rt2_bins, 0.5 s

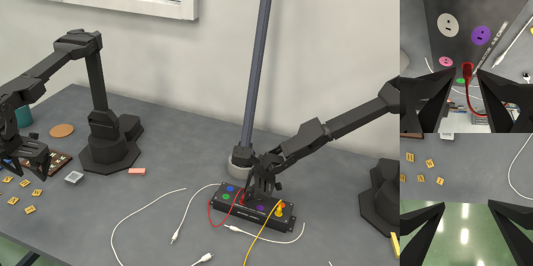R 394 -470 1048, -5 2 -100, 1 100 2, 66. L 183 37 916, 4 -46 -89, 100 8 0, 32. Camera 860 101 1619, -78 -23 -58, -28 96 0

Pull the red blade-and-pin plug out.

0 128 128 128 128 128 128 0 128 126 123 128 128 128 162
